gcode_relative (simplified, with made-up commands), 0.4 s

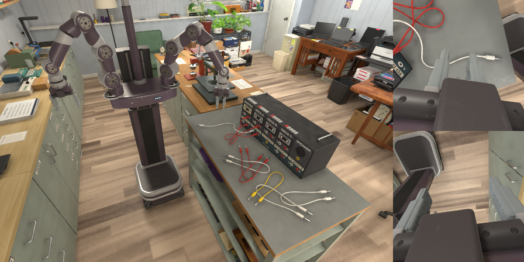R 150 -435 299, 0 0 -100, 0 -100 0, 94. L 359 423 207, 17 -12 -98, -57 -82 0, 30. Base. Camera 1335 -154 889, -73 31 -62, 39 92 0

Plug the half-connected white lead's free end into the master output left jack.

T1 G91 G1 X-0.3 Y-0.2 Z0.0
T2 G91 G1 X-22.0 Y-29.6 Z-3.1 A0.0 B-0.1 C-24.0 S29.6
